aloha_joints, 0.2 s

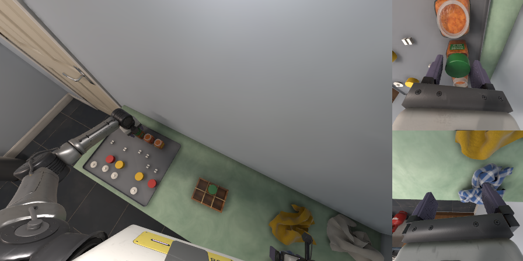R joints -6 91 -82 137 2 -45 88, 50 -400 171, 0 0 -100, 0 -100 0, 94. L joints 15 52 -39 85 53 -71 81, 418 441 90, 0 0 -100, 88 -48 0, 57. Torso joints 579. Base. Head 15 69. Camera 214 15 883, 35 9 -93, 26 -97 0
[0.260, 0.913, -0.678, 1.487, 0.934, -1.237, 1.415, 0.61, -0.101, 1.593, -1.437, 2.385, 0.043, -0.791, 1.544, 1.00, 0.579, 0.000, 0.000, 0.000, 0.262, 1.199]

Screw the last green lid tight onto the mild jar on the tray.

[0.259, 0.913, -0.678, 1.488, 0.934, -1.238, 1.416, 0.19, -0.101, 1.593, -1.437, 2.385, 0.042, -0.791, 1.544, 1.00, 0.579, 0.000, 0.000, 0.000, 0.263, 1.199]
